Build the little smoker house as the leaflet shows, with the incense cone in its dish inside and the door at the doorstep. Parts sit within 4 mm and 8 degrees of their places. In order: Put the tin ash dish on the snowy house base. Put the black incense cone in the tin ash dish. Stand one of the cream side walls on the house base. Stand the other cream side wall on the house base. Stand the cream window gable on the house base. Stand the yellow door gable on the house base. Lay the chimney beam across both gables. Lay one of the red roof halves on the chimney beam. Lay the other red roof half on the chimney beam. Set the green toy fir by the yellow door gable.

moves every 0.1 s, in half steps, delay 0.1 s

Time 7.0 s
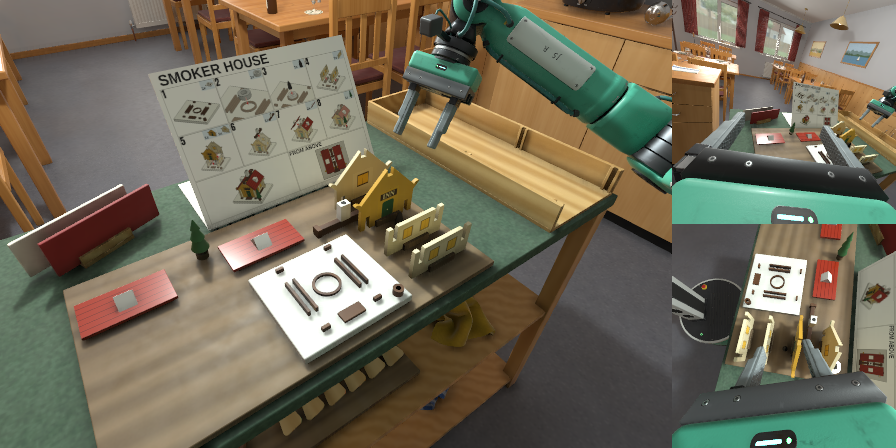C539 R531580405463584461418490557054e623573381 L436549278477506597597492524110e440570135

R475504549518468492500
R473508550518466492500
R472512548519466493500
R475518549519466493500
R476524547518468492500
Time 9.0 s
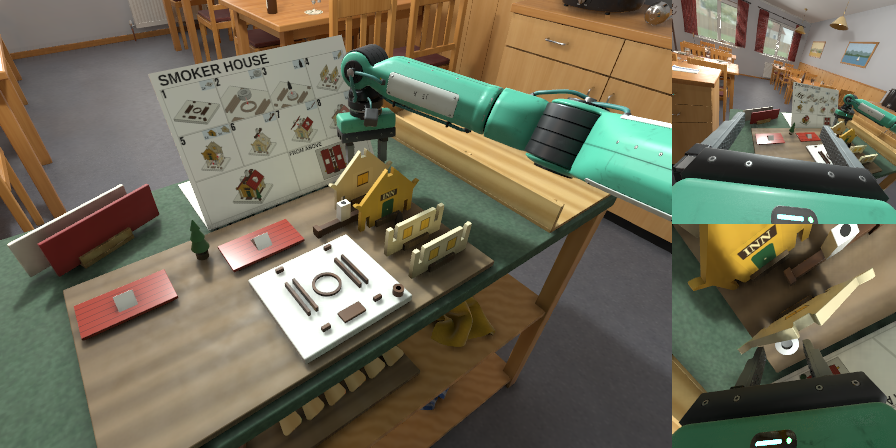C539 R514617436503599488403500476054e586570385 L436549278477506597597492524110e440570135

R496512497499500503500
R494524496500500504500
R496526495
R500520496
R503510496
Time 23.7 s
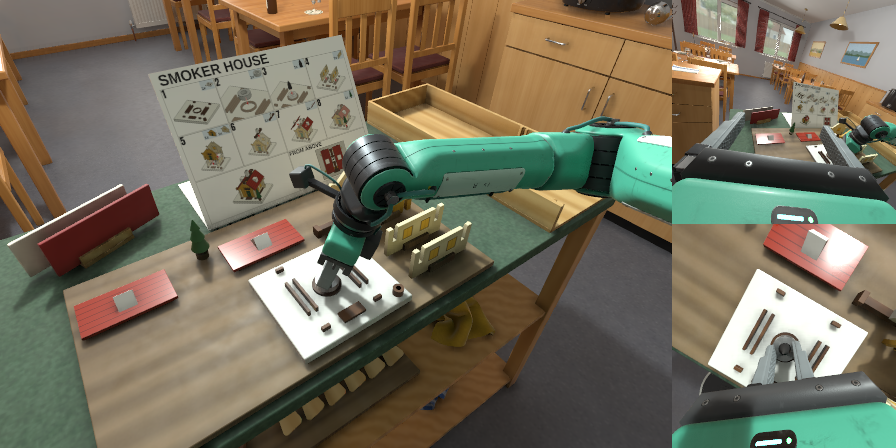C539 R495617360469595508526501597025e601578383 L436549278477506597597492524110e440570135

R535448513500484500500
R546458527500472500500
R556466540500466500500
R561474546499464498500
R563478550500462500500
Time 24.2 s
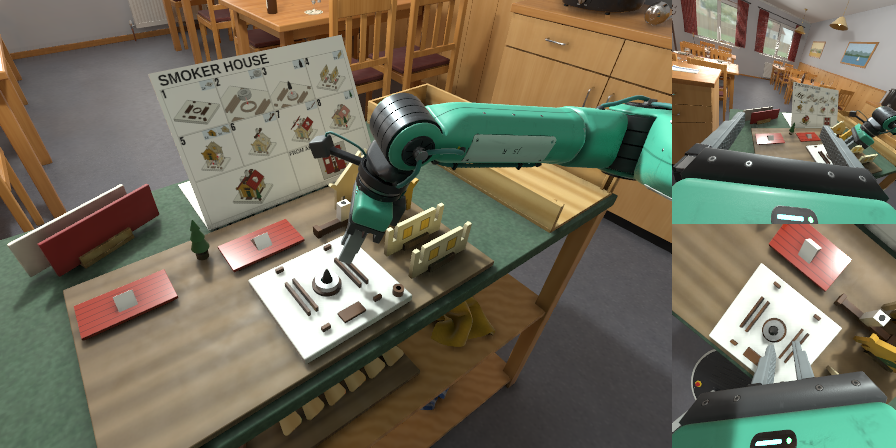C539 R506605366468595501504500600025e616568384 L436549278477506597597492524110e440570135

R563482550500462500503
R563486550499462498500
R563488550499464498500
R564492552500464500500
R564494552500462500500
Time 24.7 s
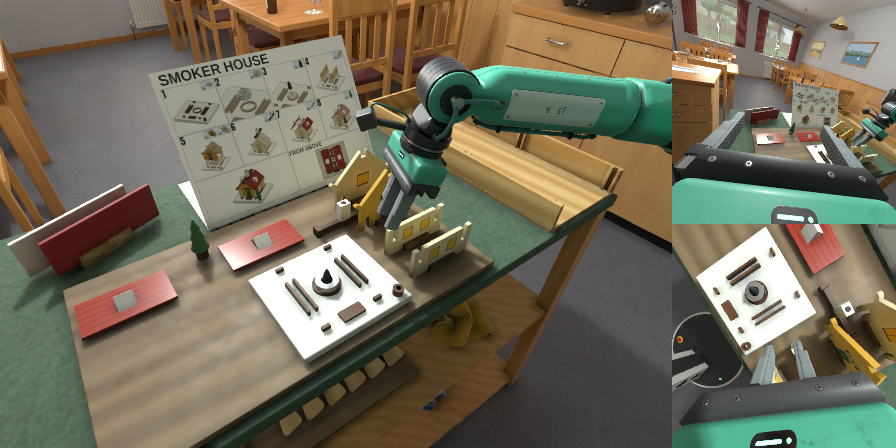C539 R521602378470595491473500596028e630561382 L436549278477506597597492524110e440570135

R560500549499462498500
R554508545499466498500
R536520530502476499500
R519526511502484499500
R505518502
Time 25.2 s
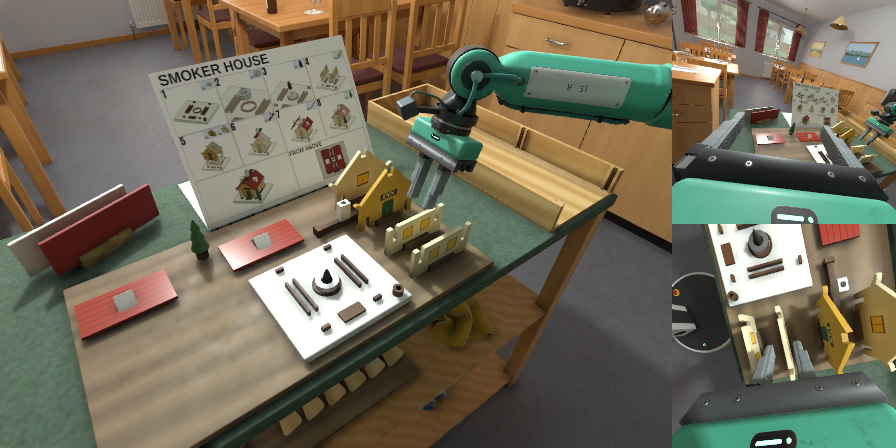C539 R535604391474595483444500583028e640557378 L436549278477506597597492524110e440570135

hold
R501500497
hold
hold
hold
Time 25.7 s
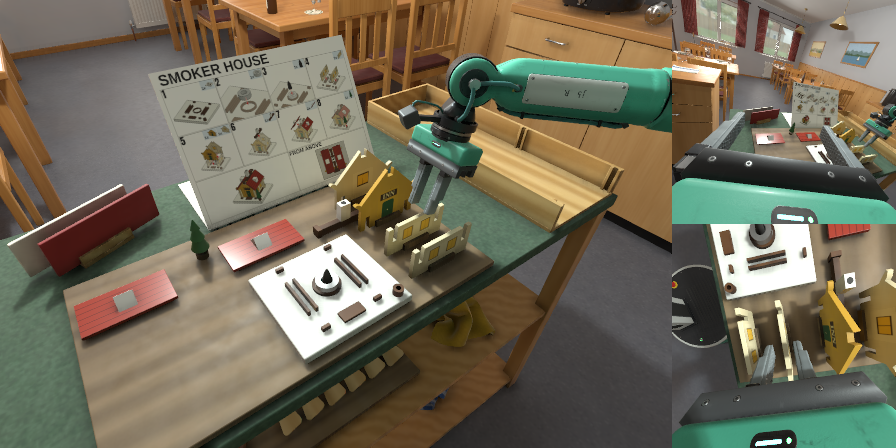C539 R536606391475595482443500582028e640557378 L436549278477506597597492524110e440570135

R495514494501500502500
R489530490
R488538488
R489536492
R492530493
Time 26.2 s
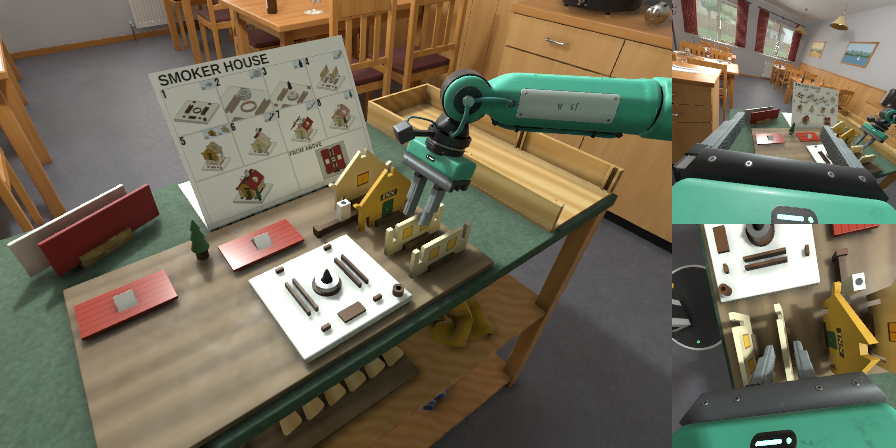C539 R533614389474595483443500582028e639560378 L436549278477506597597492524110e440570135

R495520494
R498508496
hold
hold
R502498499500500500472
hold
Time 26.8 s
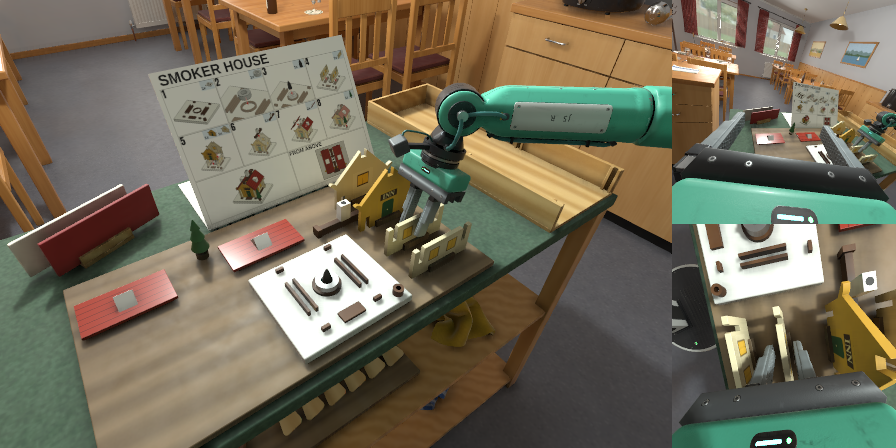C539 R532616388474595483443499582028e638561378 L436549278477506597597492524110e440570135

hold
hold
R501488497
R501468497
R499454498498508501500
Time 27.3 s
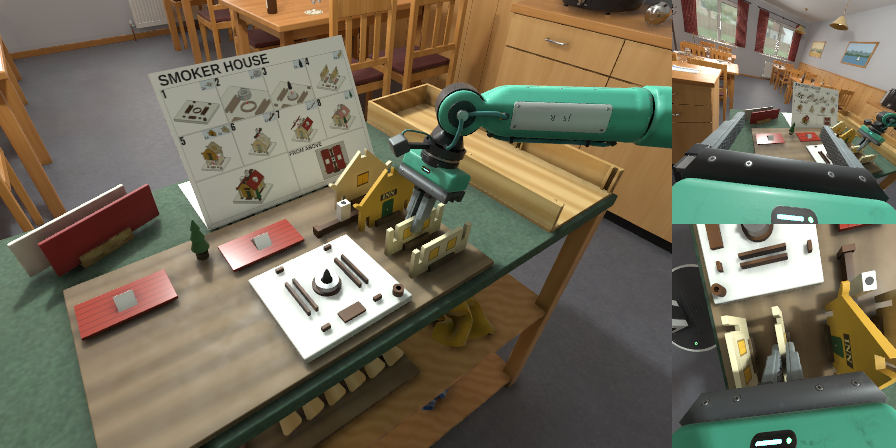C539 R532616388474595483443500582007e638561379 L436549278477506597597492524110e440570135

R496452497498520501500
R492458493496532500500
R486462489496536500500
R480466485496538500500e492492506
R474470483496538500500
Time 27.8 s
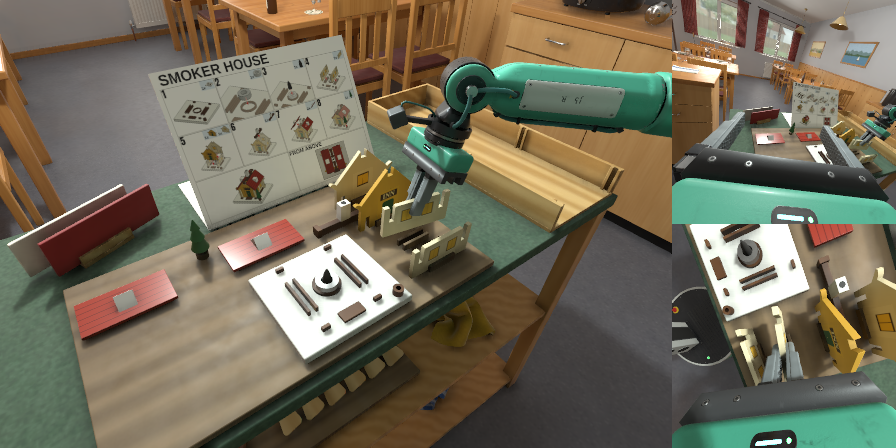C539 R530604387470595486464502593007e638558379 L436549278477506597597492524110e440571135

R474474481496538502500
R473478480496538502500
R472482478496538500500
R469486477496538500500
R469490477497538499500
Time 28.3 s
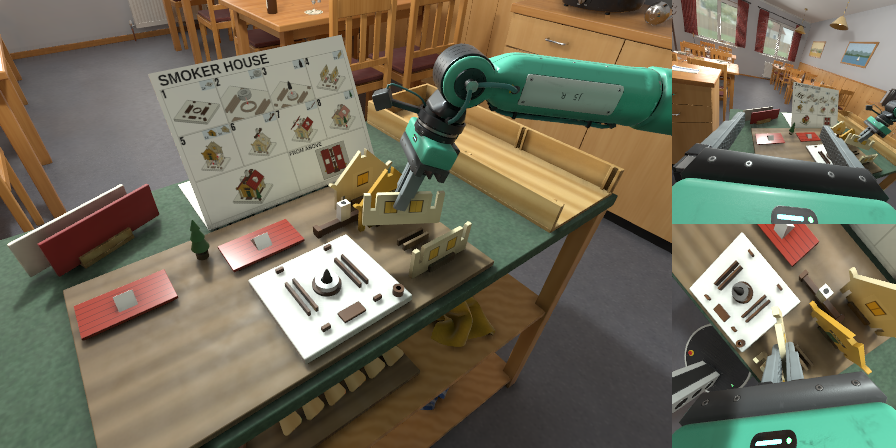C539 R523599382467594493498507600007e633559381 L436549278477506597597492524110e440571135

R471492476497540499500
R471494476496540500500
R469496477496538500500
R469500477496538500500
R471502476496538500500
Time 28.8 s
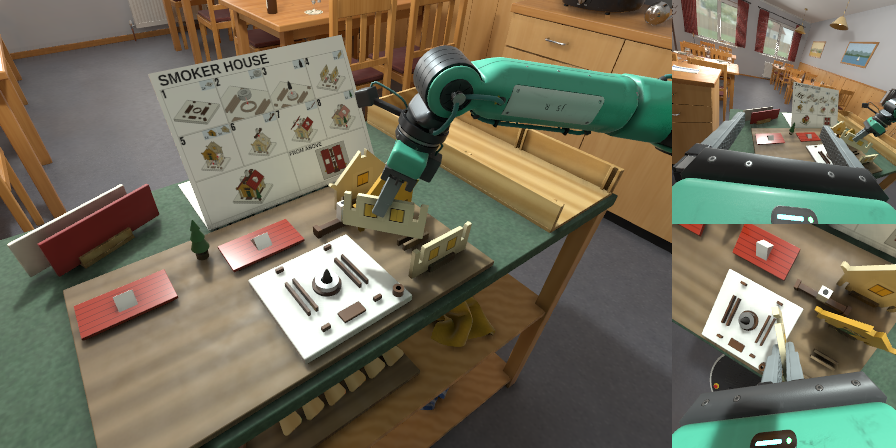C539 R515597377466594501530510595007e625562383 L436549278477506597597492524110e440571135

R471506476496538500500
R472510478496538500500
R475516479497538499500
R480522481497538499500
R483526483496538500500
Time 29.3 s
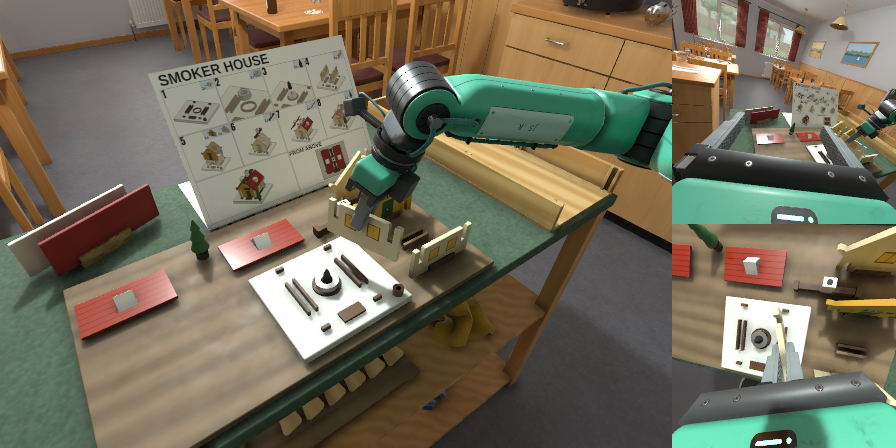C539 R507600371469595508561513578007e614567385 L436549278477506597597492524110e440571135

R489528490496534502500
R496528495498526501500
R501524497497516499500
R502516499499510498500
R502508499500504500500
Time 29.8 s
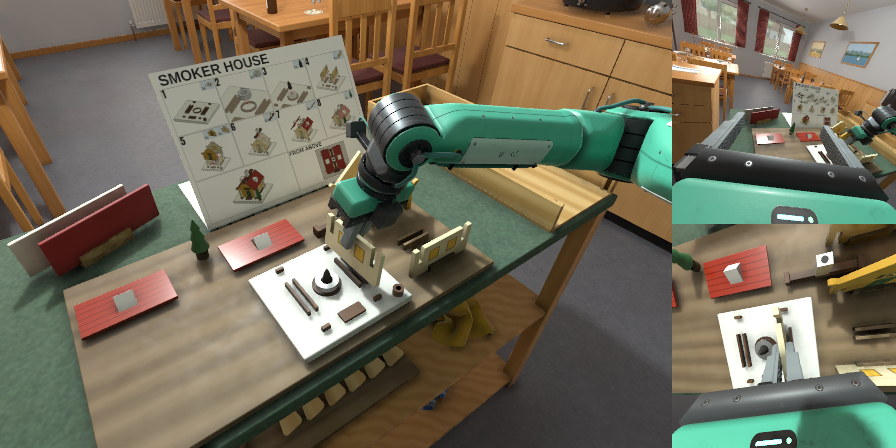C539 R504607369472595513580516558007e609572384 L436549278477506597597492524110e440571135

hold
hold
hold
R502500499
R504504500499502503500
R504508500500502504500
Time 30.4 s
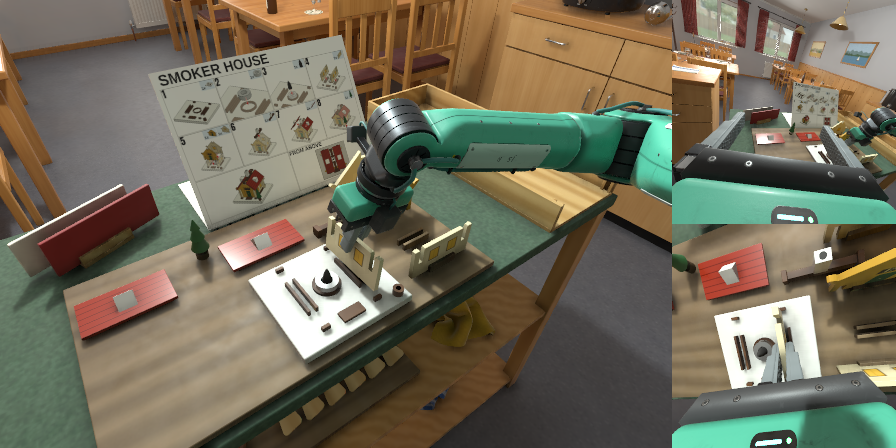C539 R504609369472595514581516557007e609573384 L436549278477506597597492524110e440571135

R505506502
R504504503
R501504502503500496500
R500504500506500493500
R499504498510500489500
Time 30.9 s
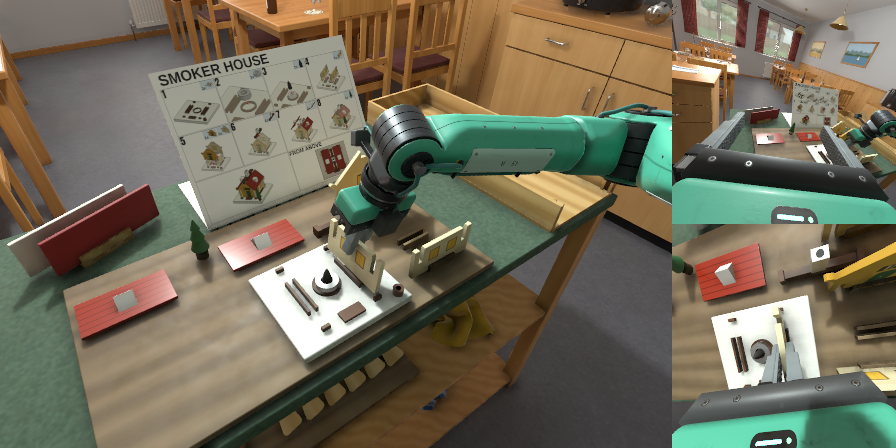C539 R505611369471595515581516556007e610574383 L436549278477506597597492524110e440571135

R498504496512500488500e467498505
R498506496511500490500
R498506496510500493500
R500502496509500496500
R501500497
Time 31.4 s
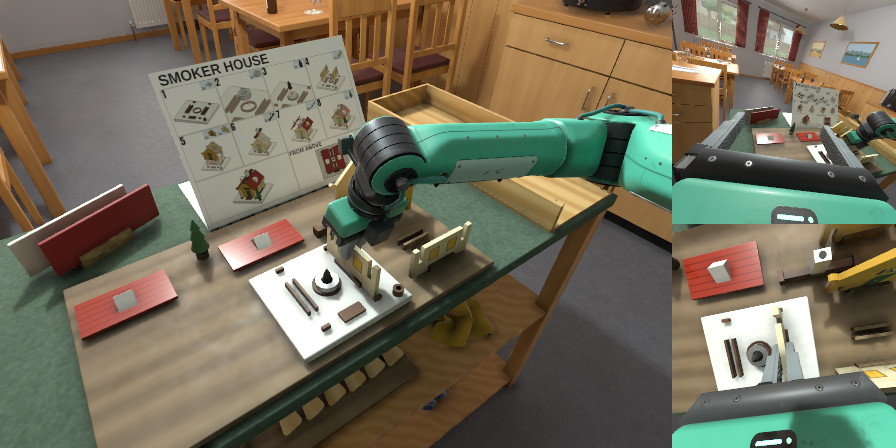C539 R504613369480595523582504557007e603574384 L435549278477506597597492524110e440571135

hold
hold
R502500499500500500512
hold
hold
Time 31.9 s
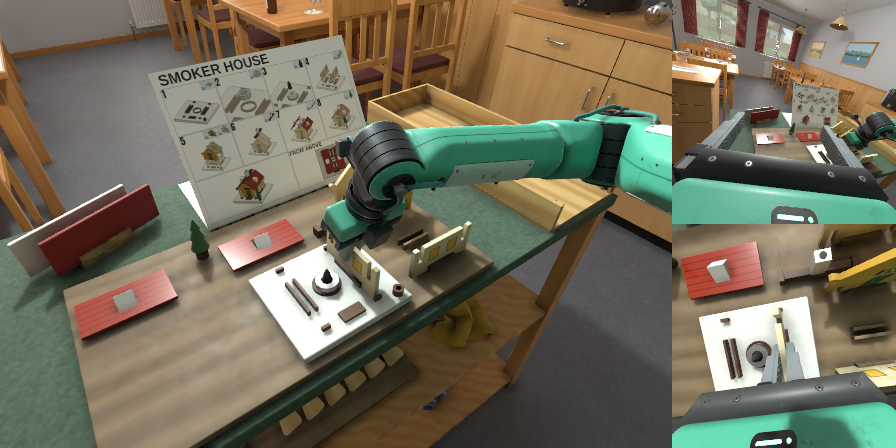C539 R504613369480595525582502557018e602574384 L436549278477506597597492524110e440570135

hold
R503490496
R509466491
R514448487500496500500
R520452491500482500500
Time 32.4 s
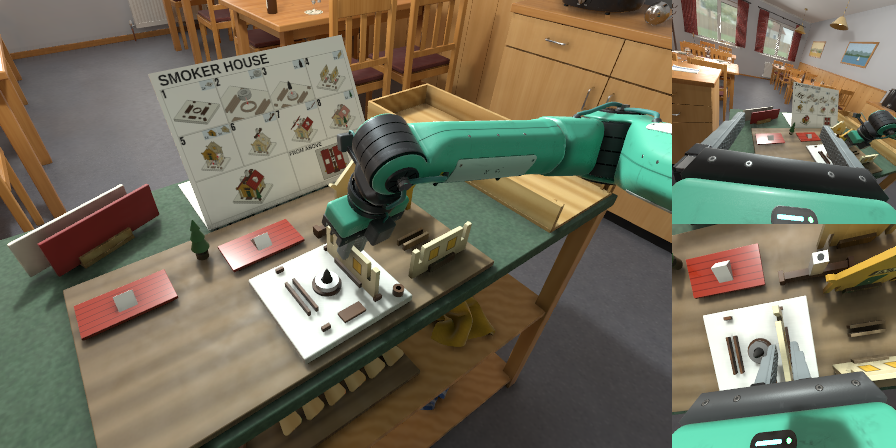C539 R505609367480595525582502558019e602573384 L435549278477506597597492524110e440570135

R523466498500470500500
R529478504500464500500
R532484507499462498500
R535486508499462498500
R536488510500462500500
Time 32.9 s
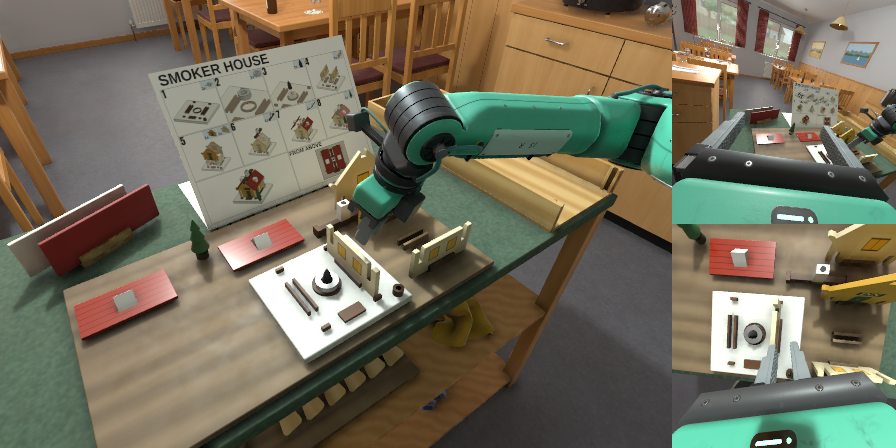C539 R512601368475595519562501579019e612567385 L436549278477506597597492524110e440570135

R537492509500464500500
R537494509499464498509
R537494509499462498500
R536494510500462500500
R537496509500462500500
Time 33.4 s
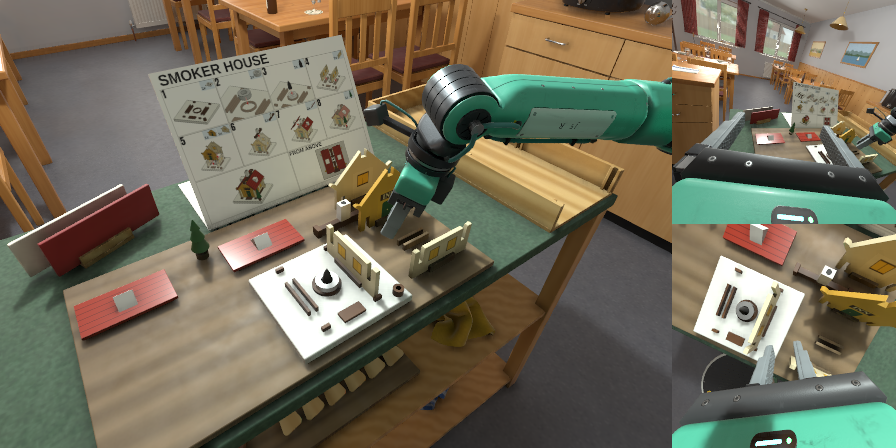C539 R521600370470595510531500595028e627561383 L436549278477506597597492524110e440570135

R537496509500462500500
R537498509499462498500
R537498509499464498500
R536498512500464500500
R538500511500462500500
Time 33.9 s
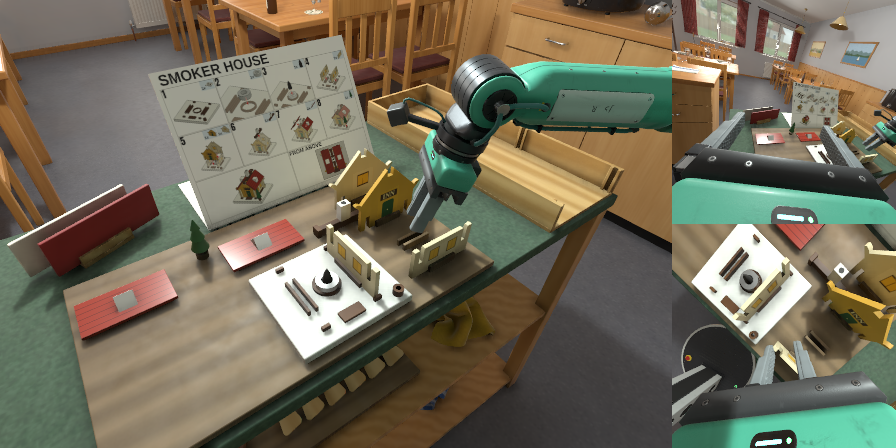C539 R531599373470595499497500600028e639556379 L436549278477506597597492524110e440571135

R537502509499462498500
R537502509499462498500
R537504509500462500500
R537508509500464500500
R535512508500464500500
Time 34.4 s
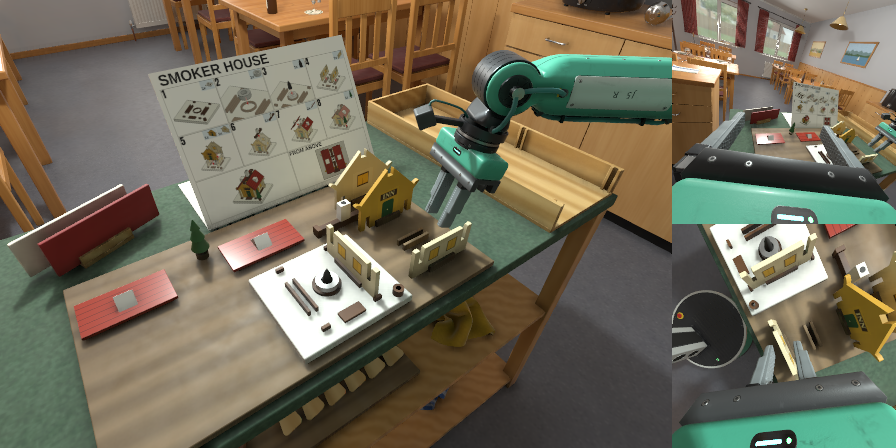C539 R540601376472595489463500593028e648551375 L436549278477506597597492524110e440571135

R529518506501466497500
R516522501501476497500
R505522496500486500500
R500514496500494500500
hold
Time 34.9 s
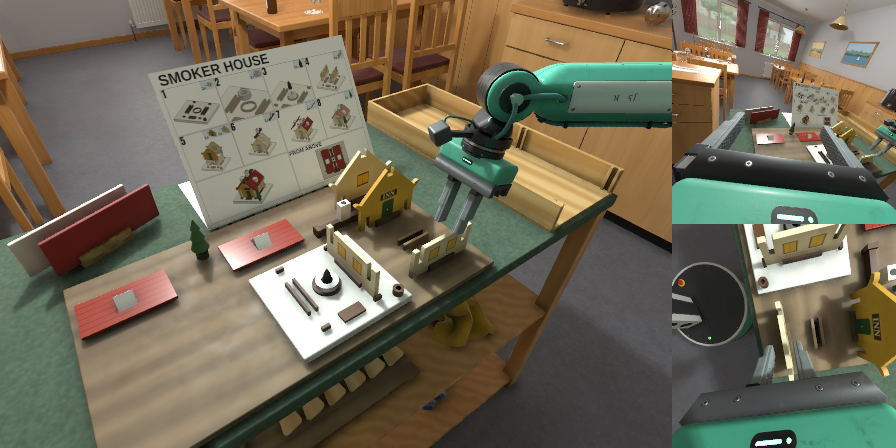C539 R545606377476596483443500582028e651550373 L436549278477506597597492524110e440571135

hold
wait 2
R496514495501500502500
R490530493502500504500
R489538492
R492536493
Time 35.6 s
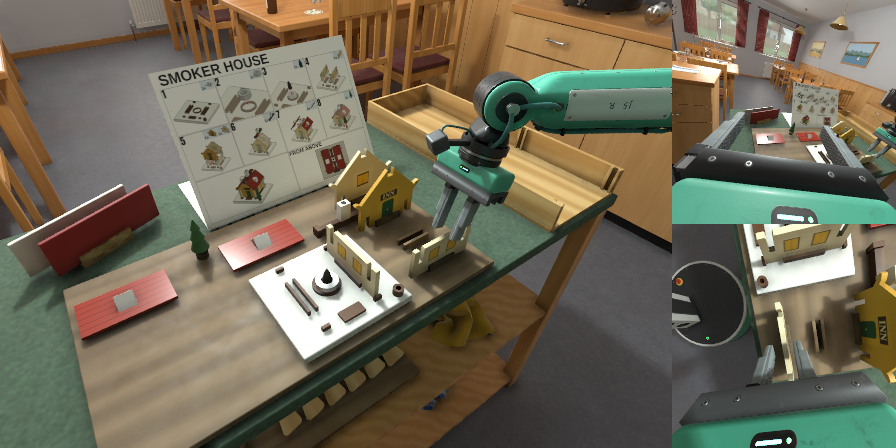C539 R544609376475595484443499582028e650551374 L436549278477506597597492524110e440571135

R492530493
R495522494
R498510496
hold
hold
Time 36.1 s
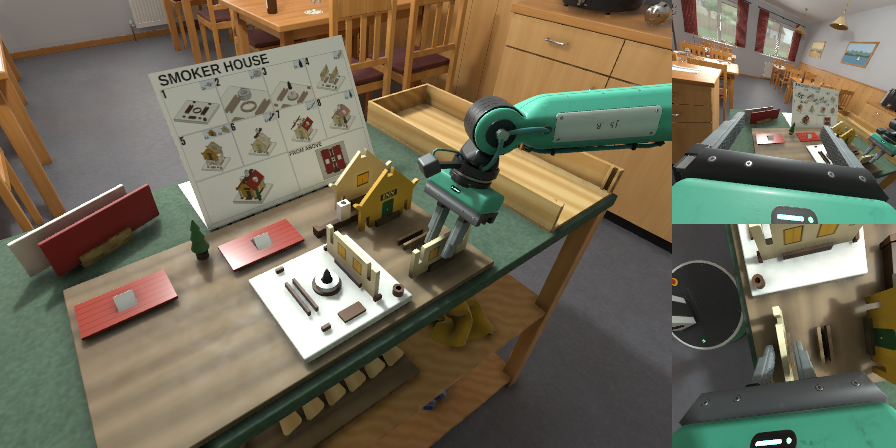C539 R542617375475595484443499582028e648554375 L436549278477506597597492524110e440571135

R502498499500500500472
hold
hold
hold
R501488497
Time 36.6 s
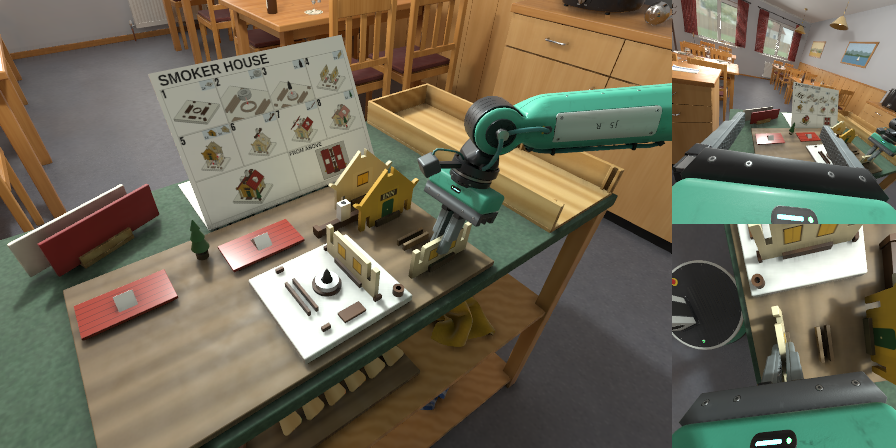C539 R542617375475595484443499582007e648554375 L436549278477506597597492524110e440571135

R499468498
R496450500500508500500
R490440498502520499500e495486504
R479438492504530498500
R467444487504536498500
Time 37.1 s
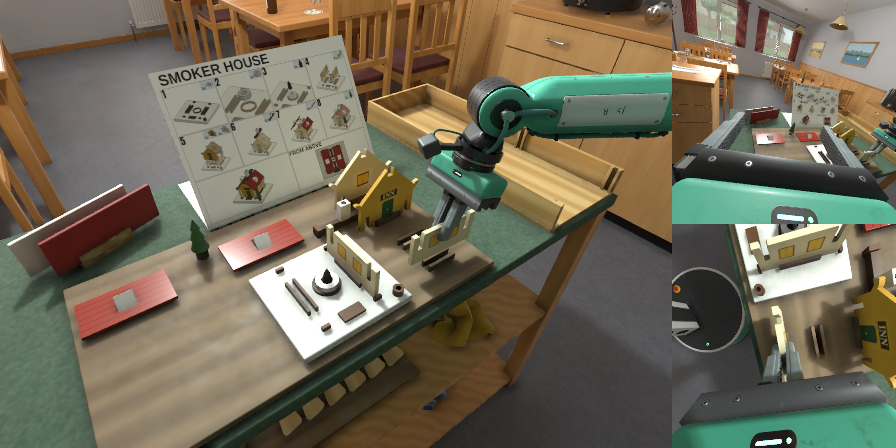C539 R541608375474596486449499586007e648552375 L436549278477506597597492524110e440570135

R457454483504538498500
R447460481504538498500
R442468481505538497500
R441474479505538497500
R442478476504538500500
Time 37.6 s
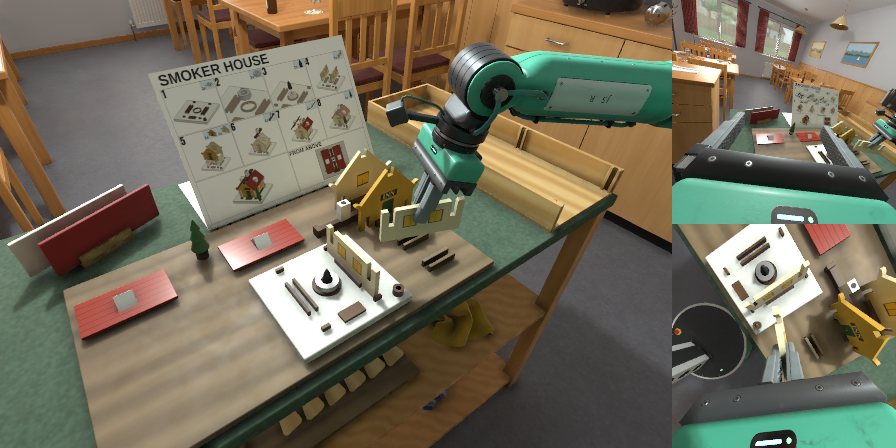C539 R527595371474596500484496599007e631557382 L436549278477506597597492524110e440570135

R440484475504538500500
R440488475504538498500e408516521
R438490476505540497500
R441494477505538497500
R442500476504538498500
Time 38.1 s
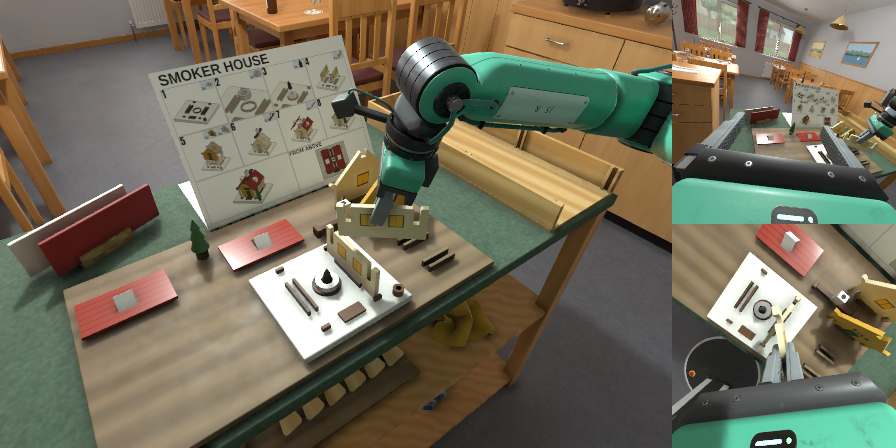C539 R512592365477597511517493598007e612561386 L436549278477506597597492524110e440570135

R442502476504538500500
R440506475506538499500
R442512474505538497500e408490497
R445516477504538498500e416478495
R448522478504538500500e421476493
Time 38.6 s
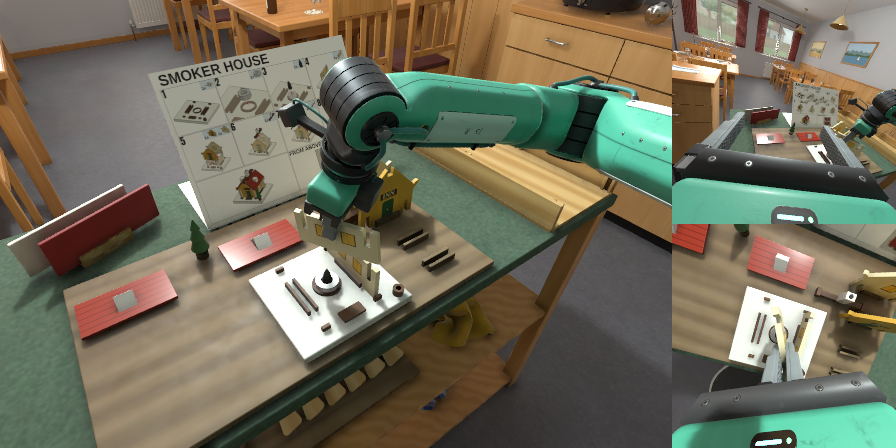C539 R496594359485596522549488586007e586564386 L435549278477506597597492524110e440570135

R452532478504538500500e427474490
R461538483504538500500e434480487
R473544489504534500500e452500487
R486544493502526499500e467520487
R496536497502516499500
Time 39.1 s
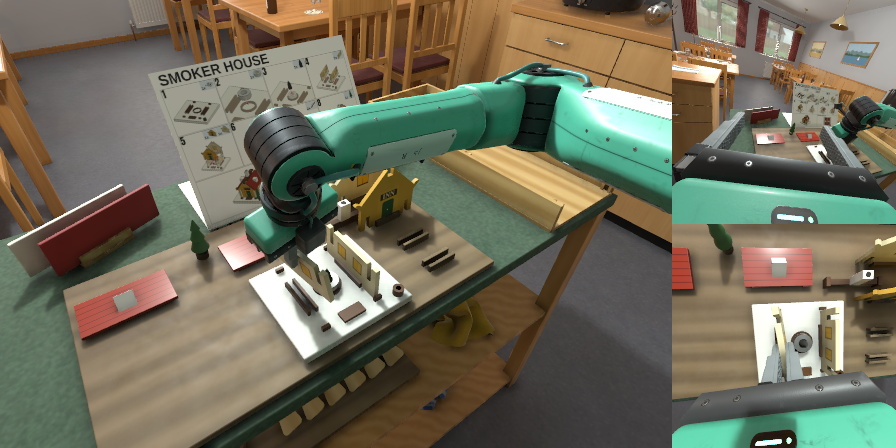C539 R484603354495596529575485564007e568559384 L435549278477506597597492524110e440570135

R502522499500508500500
R504508500501504502500
hold
R503500501500500500500
hold
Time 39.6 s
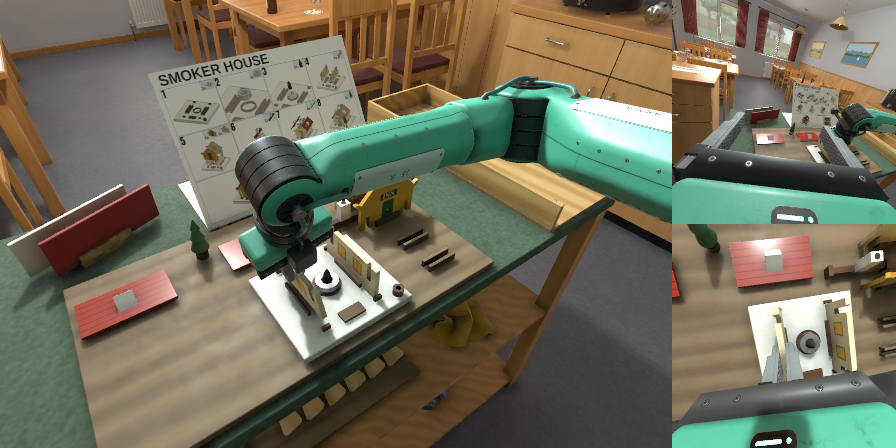C539 R484609354497595530581485557007e567562383 L436549278477506597597492524110e440570135

R502498499
R504498498
R504500498
R503504501
R503508501
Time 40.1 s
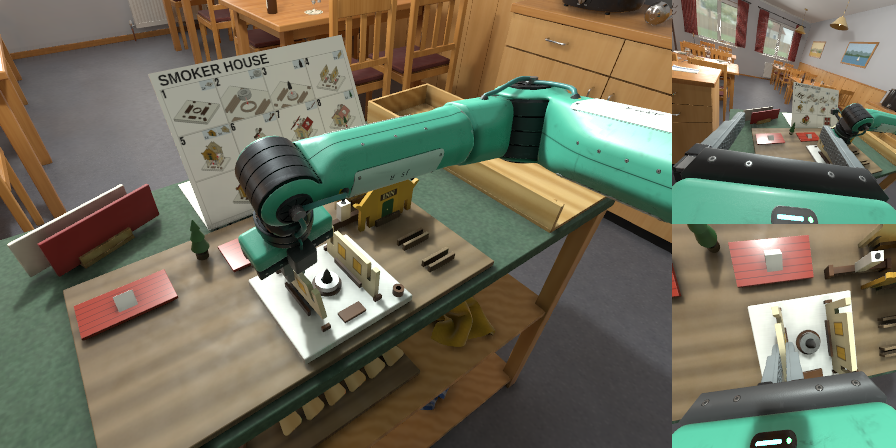C539 R484609354497595530581484557007e567563383 L435549278477506597597492524110e440570135

R502508499
R499504498
R499502498497500504500
R501504502494500507500
R504504503493500512500
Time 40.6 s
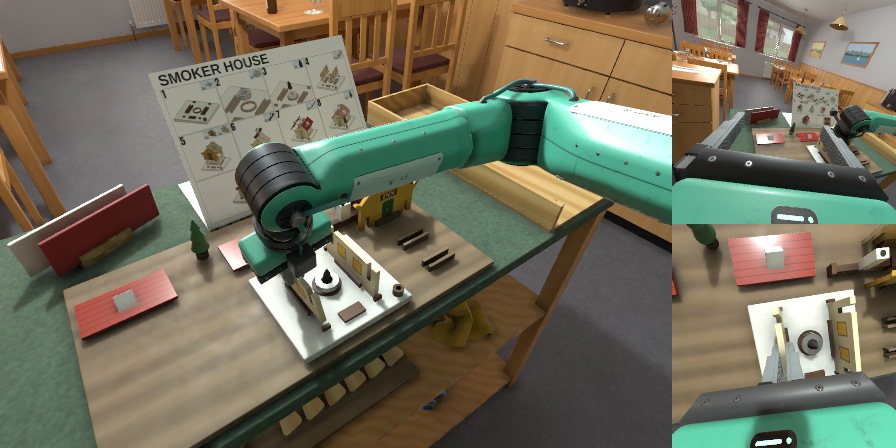C539 R483611354497596529581485557007e567563382 L435549278477506597597492524110e440570135

R505506502493500514500
R507506501493500514500
R507506501495500513500
R504504500499500512500
hold
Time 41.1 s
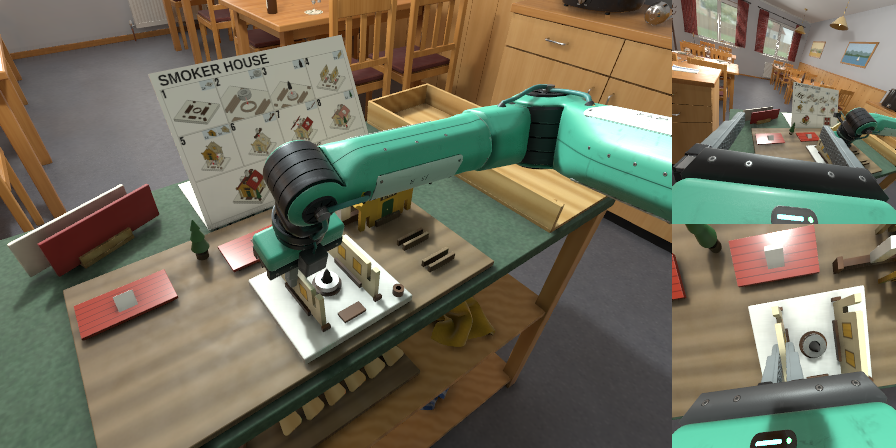C539 R484613355486596524582498558007e575566384 L435549278477506597597492524110e440570135

hold
hold
R502500499500500500512
hold
hold
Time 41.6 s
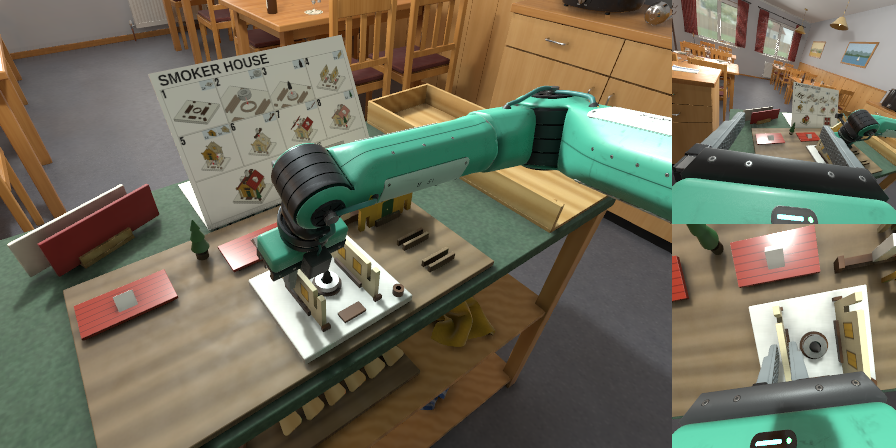C539 R484613355483596524582500558019e576566384 L435549278477506597597492524110e440570135

hold
R505486496
R509460491
R514444496498494501500
R518448514498482501500
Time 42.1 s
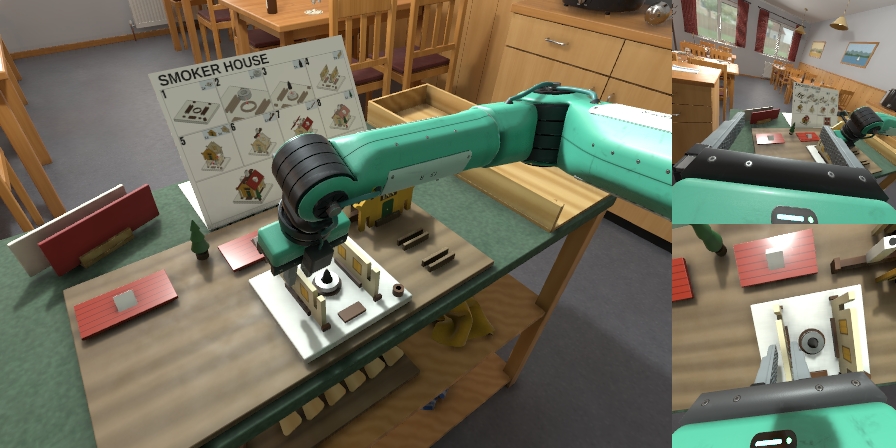C539 R485607353483596523581500559019e577564385 L435549278477506597597492524110e440570135

R521460536500472500500
R524470551501466502500
R525472559499462503500
R526476561499462503500
R526480561501462502509
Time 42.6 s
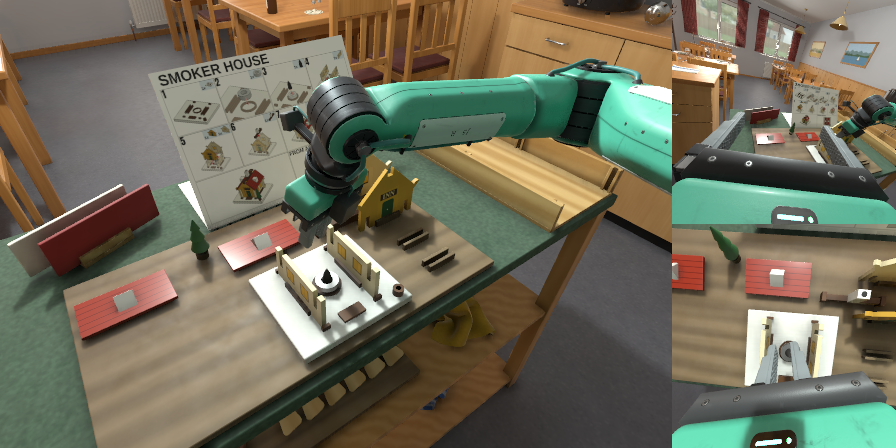C539 R491598366475595517559501581019e592558388 L436549278477506597597492524110e440570135

R526480561501462502500
R527480562500462500500
R527482562498462501500
R526482561499462503500
R526484561501462502500
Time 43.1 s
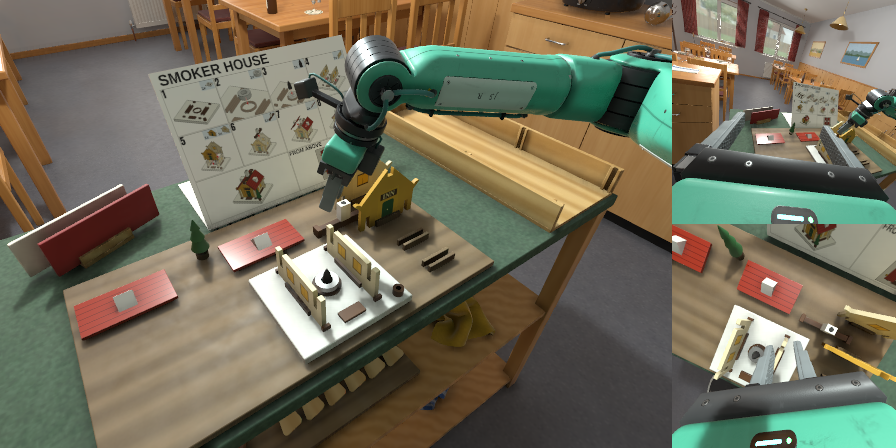C539 R497594381470595508531502595028e604555388 L436549278477506597597492524110e440570135

R528486560501462502500e534488497
R527484562501462502500e528486498
R527484562501462502500
R526486561501462502500
R526488561501462502500
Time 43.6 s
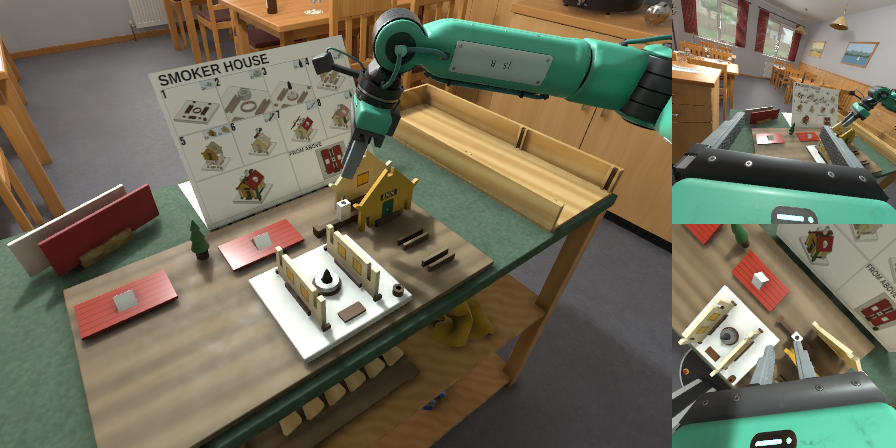C539 R504590398468595498496501600028e613552388 L436549278477506597597492524110e440571135

R529490562500462500500
R529490562500462500500
R527490562501462502500
R526494561501462502500
R525498559501462502500
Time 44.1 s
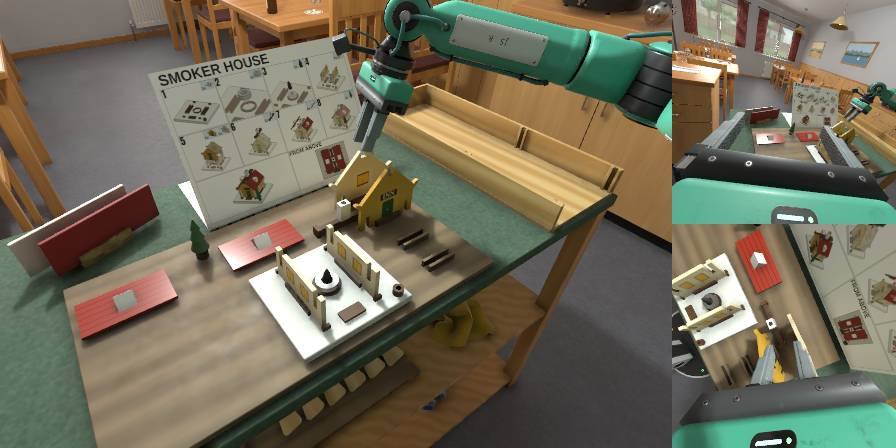C539 R511588415469594487462501592028e614552388 L436549278477506597597492524110e440570135

R518506549501468502500
R509518529500478500500
R502520510500488500500
R501510502
R502500499
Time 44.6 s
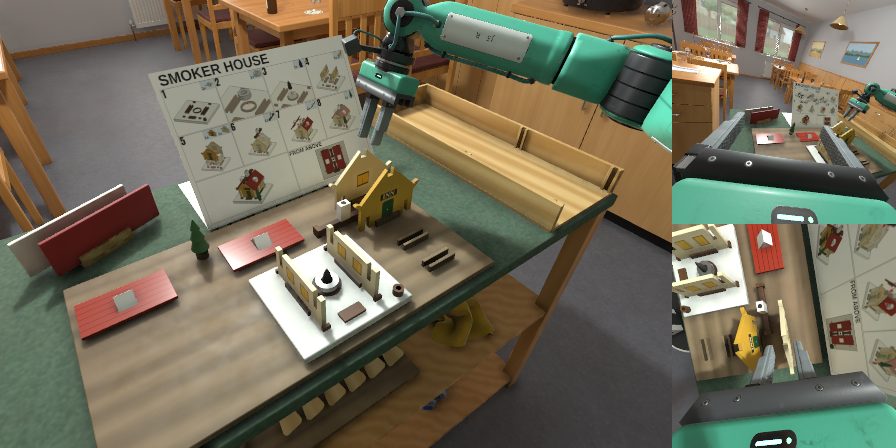C539 R514592424472594480443501582028e609553388 L436549278477506597597492524110e440570135

R502498499
hold
R498506496
R492524493503500501500
R486538489504500503500
R485544487
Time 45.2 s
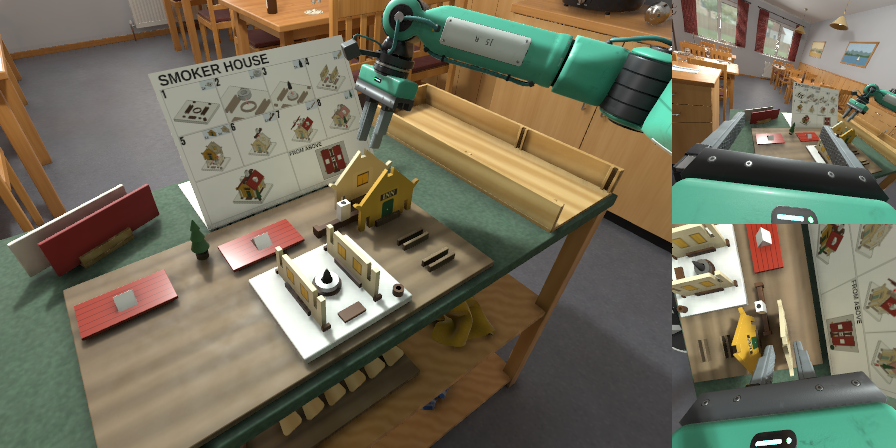C539 R512595423471594481443499582028e609555388 L436549278477506597597492524110e440570135

R488540488
R489530492
R495520494
hold
hold
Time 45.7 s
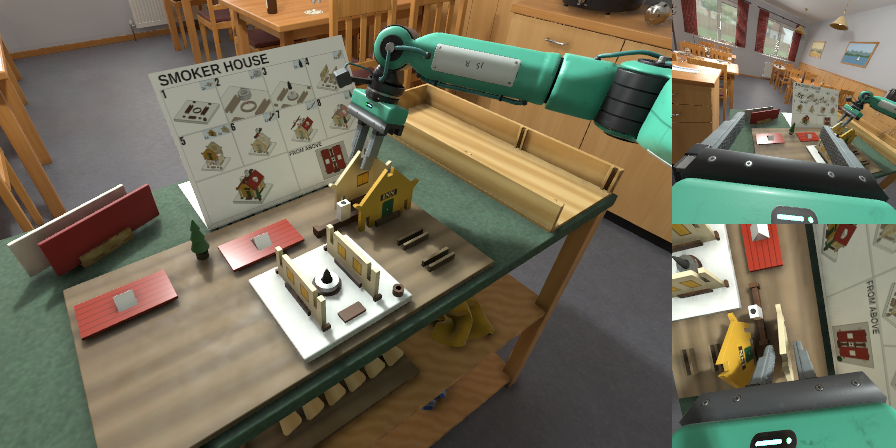C539 R509604421471594481443499582028e608558388 L436549278477506597597492524110e440570135

R502496499500500500472
hold
hold
hold
hold
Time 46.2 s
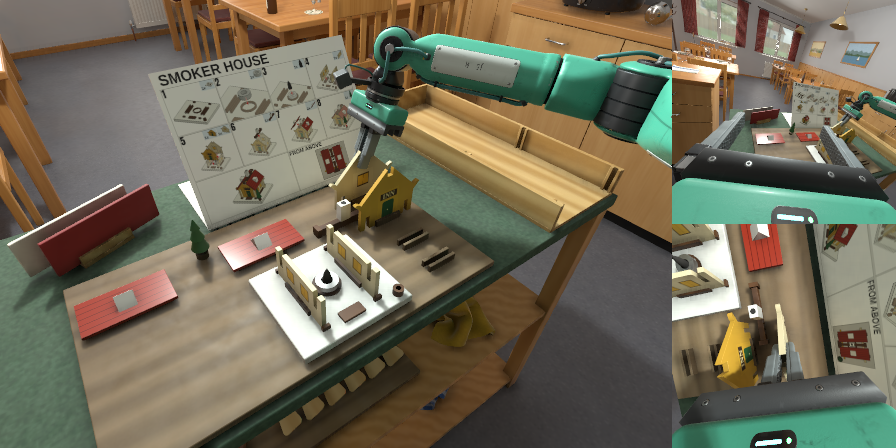C539 R510604421471594481443499582008e608558388 L436549278477506597597492524110e440570135

R502482499
R499462498
R493440486
R487430468
R478432444e491474504
